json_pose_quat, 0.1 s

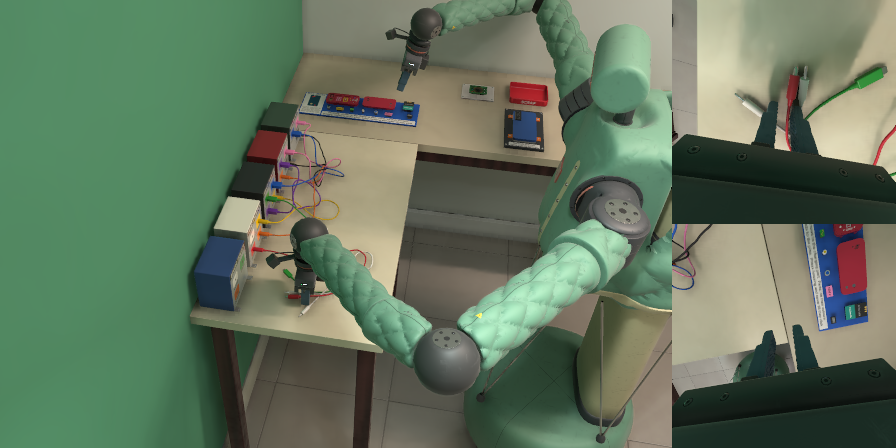R 590 -423 201, 26 0 -96, -2 -100 0, 23. L 745 294 15, 5 0 -100, 5 -100 0, 17. Base. Camera 492 1458 1366, 11 -72 -68, -99 -16 1
{"right": {"position": [0.590, -0.423, 0.201], "rotation": [0.000, -0.991, 0.012, -0.132], "gripper": 0.023}, "left": {"position": [0.745, 0.294, 0.015], "rotation": [0.000, -0.999, -0.025, -0.027], "gripper": 0.017}, "base": [0.000, 0.000, 0.000]}

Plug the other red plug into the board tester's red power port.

{"left": {"position": [0.745, 0.294, 0.014], "rotation": [0.001, -0.999, -0.025, -0.027]}}
